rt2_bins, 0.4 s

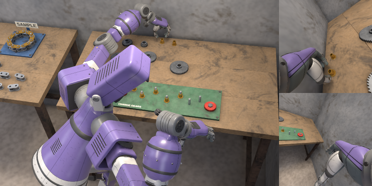R 320 -364 307, 0 0 -100, 100 0 0, 96, tips 15 -12 123, 21 106 124, 4 106 125, -13 107 122. L 677 486 54, 2 6 -100, -96 28 0, 36, tips 15 -21 124, 24 -72 125, 6 -73 125, -10 -40 66. Base. Camera -134 -956 1390, 27 61 -74, 88 -47 -6

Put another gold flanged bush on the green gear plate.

0 128 128 128 128 128 128 0 128 128 128 128 128 128 128 128 128 128 128 128 128 128 127 128 128 128 160 128 128 128 128 128 128 128 128 128 128 128 128 128 128 128
